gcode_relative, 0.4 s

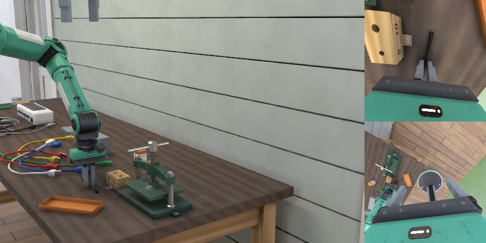R 578 9 563, 0 0 -100, 0 -100 0, 110. L 345 446 15, 0 1 -100, -70 -71 -1, 9. Camera 1049 -886 560, -26 94 -22, 96 27 -1

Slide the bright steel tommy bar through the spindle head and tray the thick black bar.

T2 G91 G1 X3.5 Y-18.2 Z41.6 A-0.4 B0.0 C4.8 S0.1
